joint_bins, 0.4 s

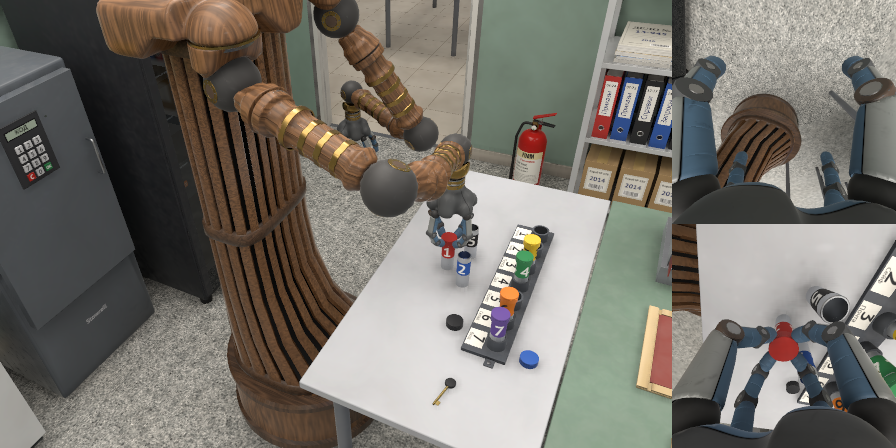R joints 19 79 -112 110 71 -73 123, 508 48 907, 0 1 -100, 88 -47 0, 36, tips 0 -28 177, 27 1 177, -1 28 177, -28 0 177. L joints 15 36 129 118 -27 -94 96, -49 550 750, 0 0 -100, 38 93 0, 195, tips 0 110 179, 110 0 179, 0 -110 179, -110 0 179. Torso joints 444. Base. Camera 880 -1167 1937, -41 68 -61, 88 47 -6

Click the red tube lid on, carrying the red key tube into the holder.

130 140 139 140 140 120 131 28 128 128 128 128 128 128 128 128 128 128 128 128 129 127 128 127 129 128 128 255 128 128 128 128 128 128 128 128 128 128 128 128 129 128 128 128
